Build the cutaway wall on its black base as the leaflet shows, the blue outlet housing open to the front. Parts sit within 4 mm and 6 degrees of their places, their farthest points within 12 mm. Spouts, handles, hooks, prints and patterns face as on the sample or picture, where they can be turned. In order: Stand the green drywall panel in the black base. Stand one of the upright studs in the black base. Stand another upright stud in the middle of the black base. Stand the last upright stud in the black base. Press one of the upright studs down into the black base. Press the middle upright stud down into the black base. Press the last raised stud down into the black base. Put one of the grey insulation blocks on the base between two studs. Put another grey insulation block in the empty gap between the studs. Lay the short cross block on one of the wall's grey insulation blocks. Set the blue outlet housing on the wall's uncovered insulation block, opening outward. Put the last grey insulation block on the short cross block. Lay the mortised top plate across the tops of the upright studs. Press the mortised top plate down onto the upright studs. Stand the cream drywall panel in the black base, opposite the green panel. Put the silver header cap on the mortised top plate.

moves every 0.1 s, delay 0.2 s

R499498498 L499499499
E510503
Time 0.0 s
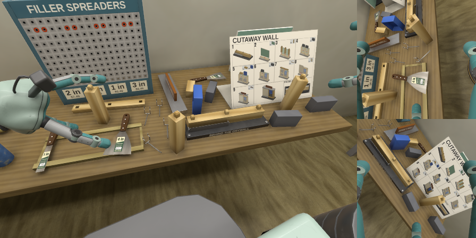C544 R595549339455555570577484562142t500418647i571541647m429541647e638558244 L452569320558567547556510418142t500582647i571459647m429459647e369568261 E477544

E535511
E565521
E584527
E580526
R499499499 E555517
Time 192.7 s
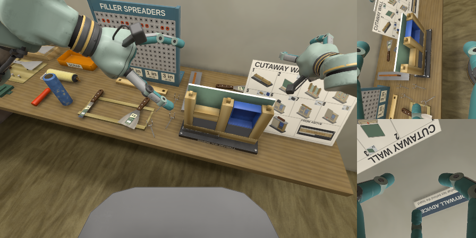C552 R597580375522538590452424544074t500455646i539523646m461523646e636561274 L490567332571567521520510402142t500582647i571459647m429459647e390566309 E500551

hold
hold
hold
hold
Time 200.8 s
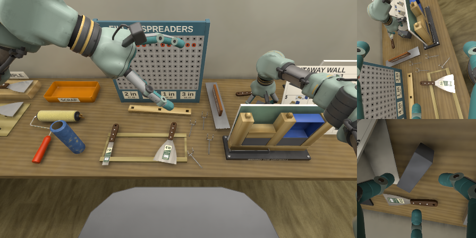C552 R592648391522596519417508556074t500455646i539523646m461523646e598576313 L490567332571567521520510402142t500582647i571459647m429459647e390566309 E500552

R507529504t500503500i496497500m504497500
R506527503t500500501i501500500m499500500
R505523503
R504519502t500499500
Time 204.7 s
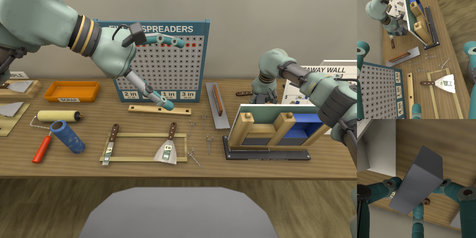C552 R593647394518596520406511534042t500467647i522516645m478516645e596576314 L490567332571567521520510402142t500582647i571459647m429459647e390566309 E500552

R492464489499473501500
R493463486500473502500
R492462483501473503500
R493460480502473503500
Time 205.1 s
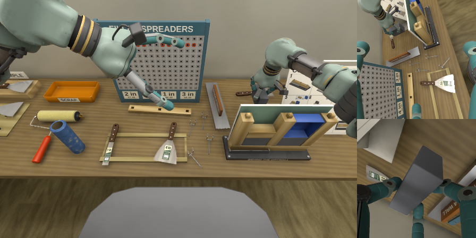C552 R590637393512597522401511505042t500467647i522516645m478516645e602570312 L490567332571567521520510402142t500582647i571459647m429459647e390566309 E500552

R492460478502473502500
R492459476503473501500
R492460476503473500500
R493461475503473500500
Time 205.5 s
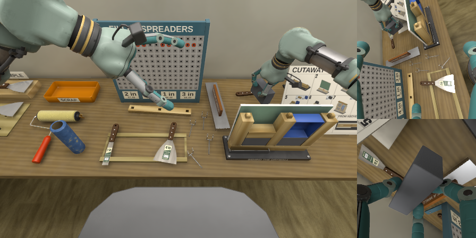C552 R587625388502597526403508476042t500467647i522516645m478516645e611566306 L490567332571567521520510402142t500582647i571459647m429459647e390566309 E500552

R493462475504474498500
R494463475504474497500
R493464475504474496500
R493466473504474495500
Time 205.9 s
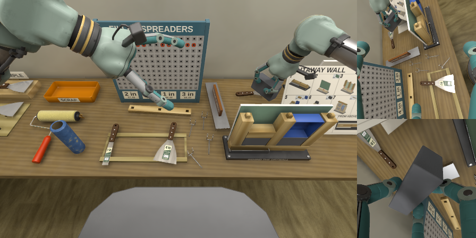C552 R585613381494596529414510450042t500467647i522516645m478516645e618562300 L490567332571567521520510402142t500582647i571459647m429459647e390566309 E500552

R494467471505474495500
R493468464505473496500
R492471457504473498500
R491475446503474501500
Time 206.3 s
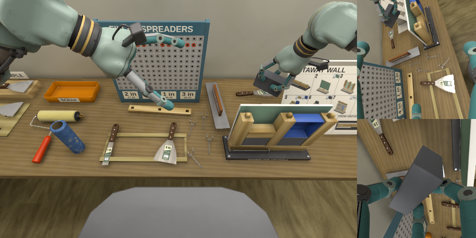C552 R582603373491594531431517429042t500467647i522516645m478516645e623559294 L490567332571567521520510402142t500582647i571459647m429459647e390566309 E500552

R490483437502475504500
R490493429501476506500
R491505426500477506500
R493518427502477504500
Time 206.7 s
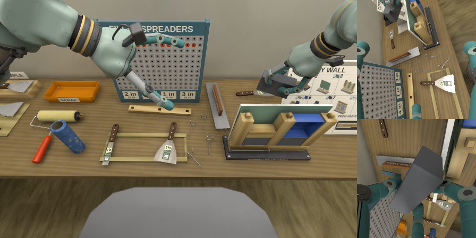C552 R580595359482593532454521414042t500467647i522516645m478516645e631557284 L490567332571567521520510402142t500582647i571459647m429459647e390566309 E500551

R496530432504478500500
R498538445509481496500
R500541460513484494500
R500536475514487493500
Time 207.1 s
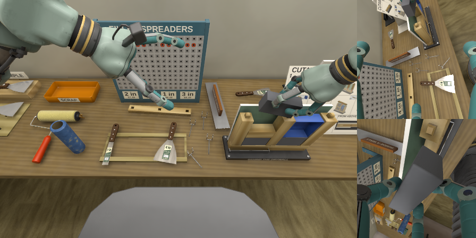C552 R577599337471591528475521405042t500467647i522516645m478516645e639559268 L490567332571567521520510402142t500582647i571459647m429459647e390566309 E500552

R499529486513490494500
R499520493510493496500
R498514497
R498509499504498499500
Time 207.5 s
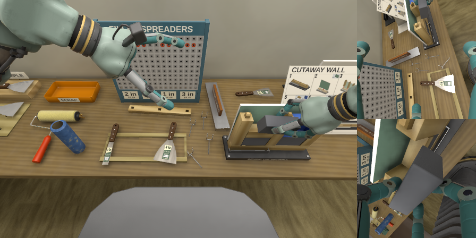C552 R577611328472589536492535407042t500467647i522516645m478516645e642560256 L490567332571567521520510402142t500582647i571459647m429459647e390566309 E500552

R498506500
hold
R499501499
hold
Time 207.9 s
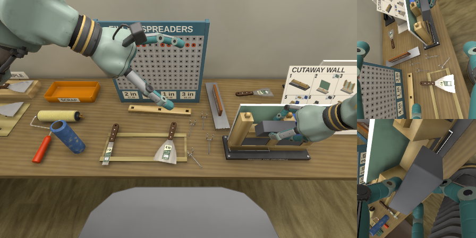C552 R577615327473587540496541409042t500467647i522516645m478516645e643561254 L490567332571567521520510402142t500582647i571459647m429459647e390566309 E500552

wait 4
R499499500
hold
hold
hold
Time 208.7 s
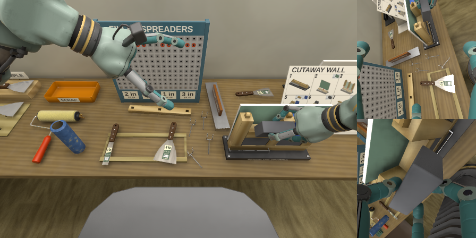C552 R577616328473587540496541409042t500467647i522516645m478516645e643561253 L490567332571567521520510402142t500582647i571459647m429459647e390566309 E500552

hold
R498499501497503500500
R497499502494505500500
R497499504491508500500
R497499504490509500500
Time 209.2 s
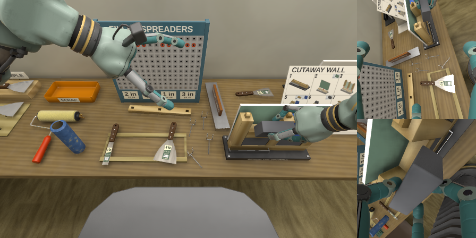C552 R577616328473588540495540408042t500467647i522516645m478516645e643561254 L490567332571567521520510402142t500582647i571459647m429459647e390566309 E500551

R497499506e494501521
R498499507
R498499506
R497499503
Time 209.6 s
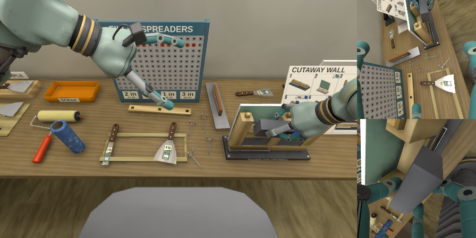C552 R576616330476591533487531406042t500467647i522516645m478516645e641563260 L490567332571567521520510402142t500582647i571459647m429459647e390566309 E500552

R497499501
R497500500
R499500502500498500500
R500500503500496500500
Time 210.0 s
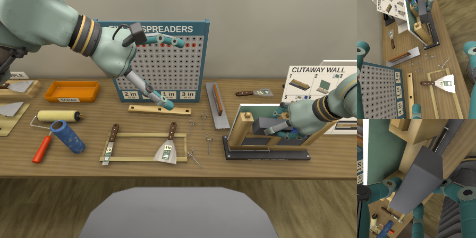C552 R576616331476591533487531406042t500467647i522516645m478516645e640562262 L490567332571567521520510402142t500582647i571459647m429459647e390566309 E500552

R501499505500493500500
R501499507500493500500
R501500508500493500500
R501502508500495500500
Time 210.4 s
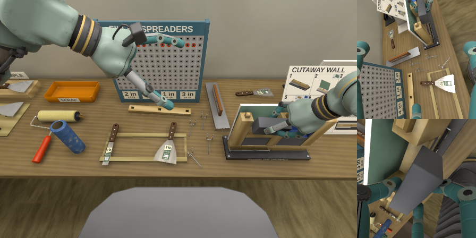C552 R576617332475591532491530405042t500467647i522516645m478516645e640563263 L490567332571567521520510402142t500582647i571459647m429459647e390566309 E500552

hold
hold
hold
hold
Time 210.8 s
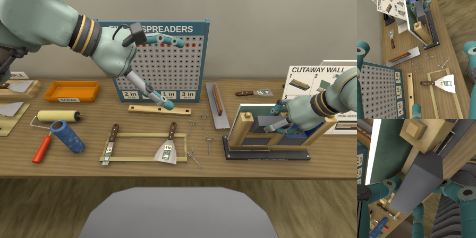C552 R577618335473591530496530405042t500467647i522516645m478516645e640563264 L490567332571567521520510402142t500582647i571459647m429459647e390566309 E500552

R499501504
R499505509
R500507513
R500509513
R500509511
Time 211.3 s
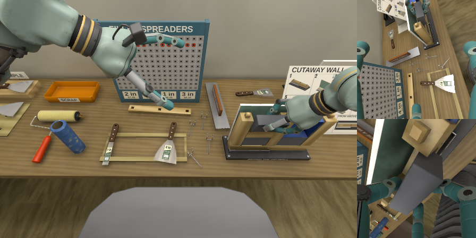C552 R577619337473591530496530405042t500467647i522516645m478516645e639564265 L490567332571567521520510402142t500582647i571459647m429459647e390566309 E500552

R499510507
R499509503
R499507500
hold
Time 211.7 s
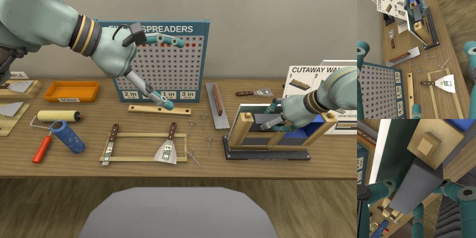C552 R577622340473591530496530405042t500467647i522516645m478516645e638566268 L490567332571567521520510402142t500582647i571459647m429459647e390566309 E500551

R500501499t500509497
Rt500506498i500496499m500496499
Rt500500499i506500501m494500501
Rt500495500i511503502m489503502
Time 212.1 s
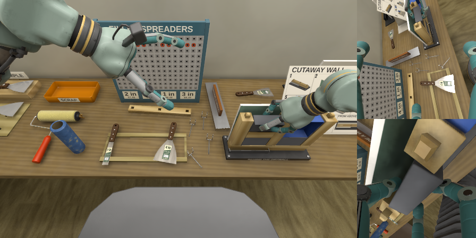C552 R577624340473591530496530405042t500467647i522516645m478516645e638567268 L490567332571567521520510402142t500582647i571459647m429459647e390566309 E500552

Rt500495500i511503502m489503502
Rt500496500i510503501m490503501
Rt500498500i504501500m496501500
Ri501500500m499500500
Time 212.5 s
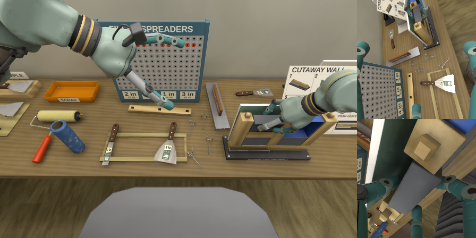C552 R577624340473591530496530405058t500462646i531518647m468518647e638567268 L490567332571567521520510402142t500582647i571459647m429459647e390566309 E500552

Rt500501500i499500500m501500500
hold
R499498499
R499496499
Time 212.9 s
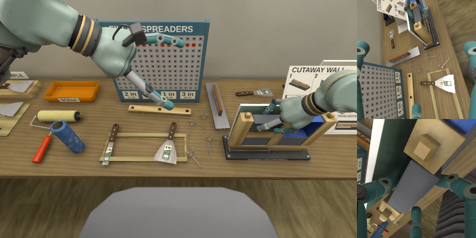C552 R577624340473591530496530405061t500461646i534519647m466519647e638567268 L490567332571567521520510402142t500582647i571459647m429459647e390566309 E500552

R499494499
R499492499
R499491499
R499491499
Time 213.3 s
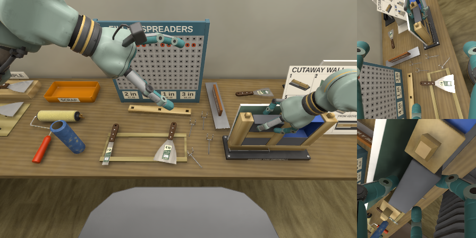C552 R577623340473591530496530405061t500462646i533519647m467519647e638567268 L490567332571567521520510402142t500582647i571459647m429459647e390566309 E500552

R499490498t500497500i502501500m498501500
R499486497
R499481495
R499483495
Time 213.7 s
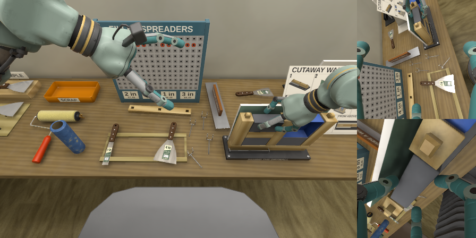C552 R577621340473591530496530405062t500461646i534520647m466520647e638566268 L490567332571567521520510402142t500582647i571459647m429459647e390566309 E500552

hold
hold
hold
hold
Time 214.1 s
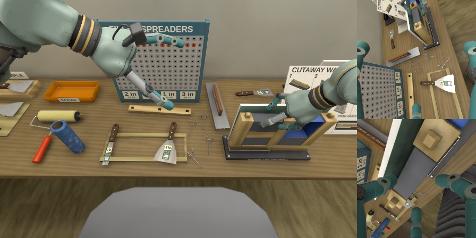C552 R577616339473591530496530405065t500459646i535520647m465520647e638564268 L490567332571567521520510402142t500582647i571459647m429459647e390566309 E500552

R499490490
R499481482t500496500i504502500m496502500
R495473477501503502500t500494500i505503500m495503500
R489470477502506504500i505503500
R478470482502512505500
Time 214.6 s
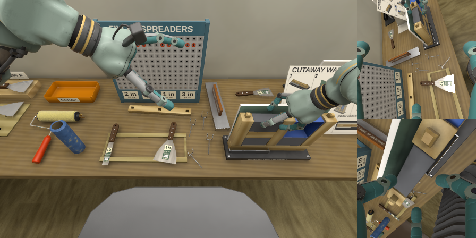C552 R577614337473591530496530405066t500458646i536520647m464520647e639563266 L490567332571567521520510402142t500582647i571459647m429459647e390566309 E500551

R468470486501516505500
R462475488497515501500
R463480488493512496500
R470487489491508493500
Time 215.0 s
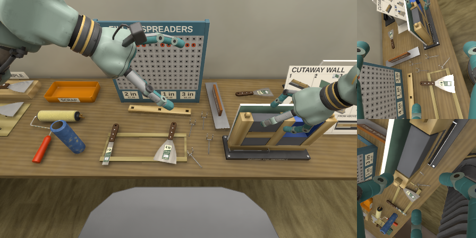C552 R572606332472590535485532406076t500453646i540523647m460523647e640560265 L490567332571567521520510402142t500582647i571459647m429459647e390566309 E500552

R479491491491504492500
R488495493
R494496495
hold
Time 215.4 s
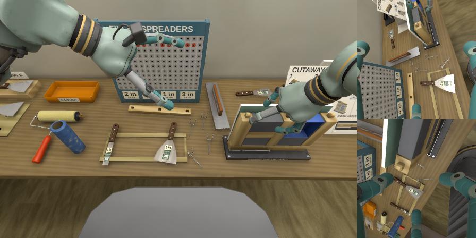C552 R562601328480593530477526406076t500453646i540523646m460523647e635558277 L490567332571567521520510402142t500582647i571459647m429459647e390566309 E500551

hold
hold
hold
B500500501
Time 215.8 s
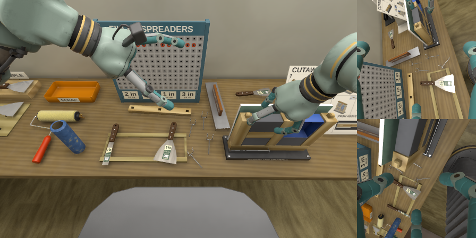C552 R561600327483594528477523406076t500453646i540523646m460523647e633556280 L490567332571567521520510402142t500582647i571459647m429459647e390566309 E500552

R499499499 B501502510
B503504527
B505507546
B507509558
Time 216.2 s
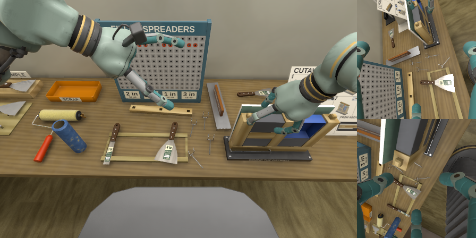C552 R561600328482594528477523406077t500453646i540523646m460523647e633556279 L490567332571567521520510402142t500582647i571459647m429459647e390566310 E500552

B508511563
B507510560
B505508550
B503505533
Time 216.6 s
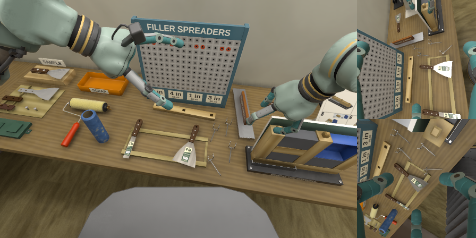C552 R561601328482595527477523405077t500453646i540523646m460523647e635556277 L489567332571567521520510402142t500582647i571459647m429459647e392566311 E500552

B502503516
B502502514
B504503527
B507506546
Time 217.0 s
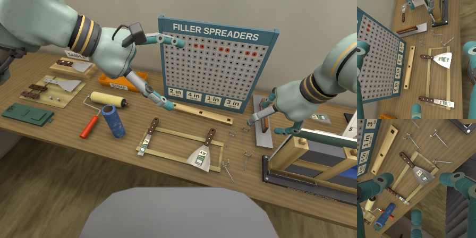C552 R561600327483595528477524406077t500453646i540523646m460523647e634556280 L490567332572566521520510402142t500582647i571459647m429459647e391566309 E500551

B509508559
B510509563
R495498499500500499500 B509508560
B507506548
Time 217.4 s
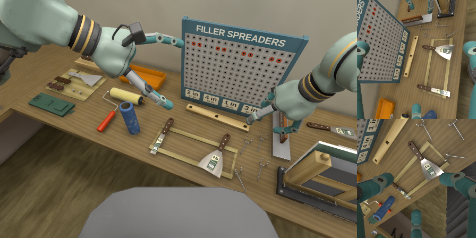C552 R560601328482594528477523405077t500453646i540523646m460523647e634557277 L489567332571567521520510402142t500582647i571459647m429459647e391566311 E500552

R503498495 B504504531
hold
hold
hold
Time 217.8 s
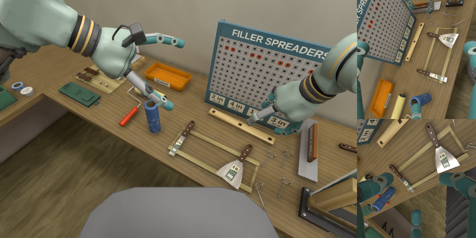C552 R561600327483595527477523405077t500453646i540523646m460523647e635556279 L490567331572566521520510402142t500582647i571459647m429459647e392566309 E500551

hold
hold
hold
hold
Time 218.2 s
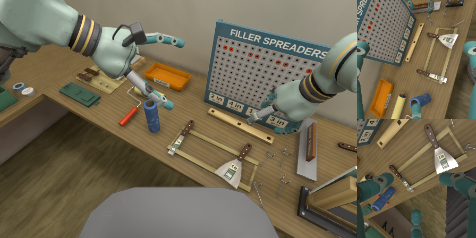C552 R561601328483595528477523406077t500453646i540523646m460523647e633556281 L490567332571567521520510403142t500582647i571459647m429459647e389566309 E500552

hold
hold
hold
hold
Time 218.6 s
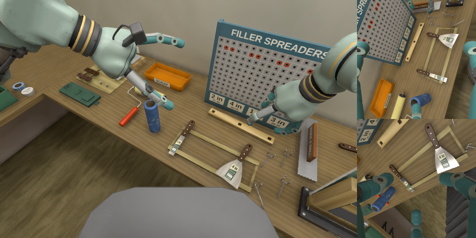C552 R561600327483595528477523406077t500453646i540523646m460523647e633556280 L490567332571567521520510402142t500582647i571459647m429459647e390566309 E500551

hold
hold
hold
R500507507498503503500
R501517517496507505500
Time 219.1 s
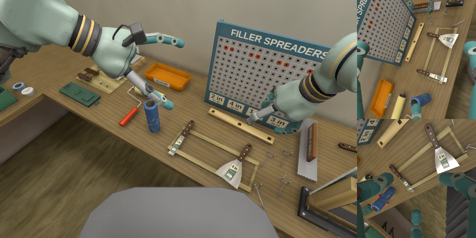C552 R561600328483595528477523406077t500453646i540523646m460523647e633556280 L490567332571567521520510402142t500582647i571459647m429459647e390566309 E500552

R503530529494511508500
R504539537492513510500
R505545542491514510500
R506549544490515509500
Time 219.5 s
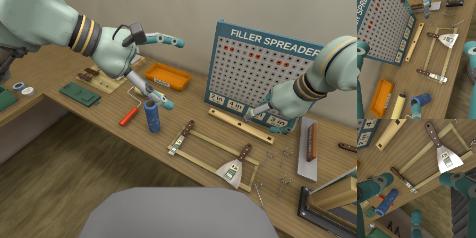C552 R562606333479595525469518407077t500453646i540523646m460523647e633559281 L490567332571567521520510402142t500582647i571459647m429459647e390566309 E500552

R508550545491514506500
R508551544491513503500
R509552544491511500500
R509552543491509496500
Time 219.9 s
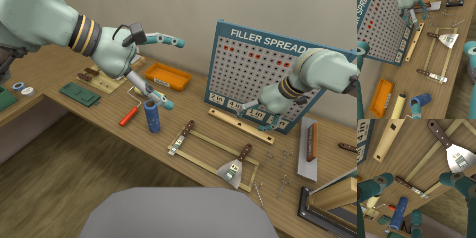C552 R563621347474595518454504411077t500453646i540523646m460523647e629567285 L490567332571567521520510402142t500582647i571459647m429459647e390566309 E500551

R510553542491507492500
R511553540492505489500
R512550537492504486500
R512546535493503484500
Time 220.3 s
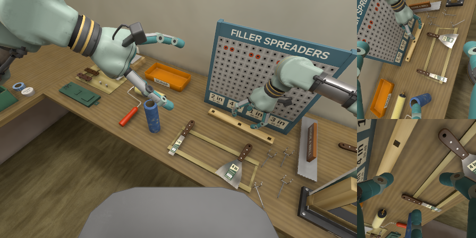C552 R567638360479597510446497416077t500453646i540523646m460523647e621575295 L490567332571567521520510403142t500582647i571459647m429459647e390566309 E500552

R511537528494502484500
R509528521495501486500
R506517512497501490500
hold
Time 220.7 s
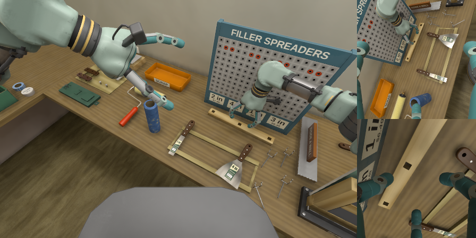C552 R571653371494600502443498418077t500453646i540523646m460523647e607581305 L490567332571567521520510402142t500582647i571459647m429459647e390565309 E500552

hold
R500499500
hold
hold
